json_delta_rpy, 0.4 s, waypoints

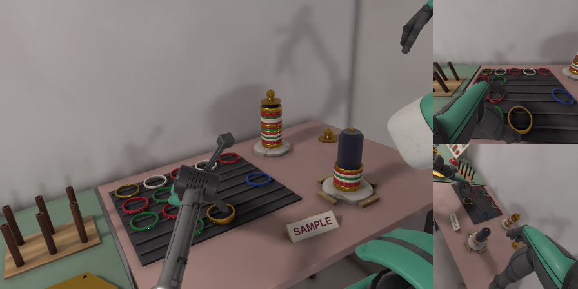R 420 -198 365, 0 -1 -100, 87 50 -1, 96, tips 15 -12 123, 21 106 124, 4 106 125, -13 107 122, -28 104 102. L 575 289 80, 28 -50 -82, -92 -39 -8, 86, tips 15 4 124, 24 -97 126, 6 -97 126, -10 -40 66, -21 -39 59. Base. Camera -43 504 507, 84 -35 -41, -41 -91 -9

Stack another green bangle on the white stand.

{"right": {"position": {"x": -0.3, "y": -0.2, "z": 0.2}, "rotation": {"roll": -0.2, "pitch": 0.0, "yaw": -0.7}}, "left": {"position": {"x": 6.7, "y": 45.4, "z": -18.9}, "rotation": {"roll": 0.2, "pitch": 0.4, "yaw": 3.3}, "thumb": {"thumb_x": 0.1, "thumb_y": -0.5, "thumb_z": 0.2}, "index": {"index_x": 0.1, "index_y": 0.0, "index_z": 0.0}, "middle": {"middle_x": -0.3, "middle_y": 0.0, "middle_z": 0.0}, "ring": {"ring_x": -0.3, "ring_y": -0.8, "ring_z": 0.1}, "little": {"little_x": -0.4, "little_y": 0.0, "little_z": 0.9}}}
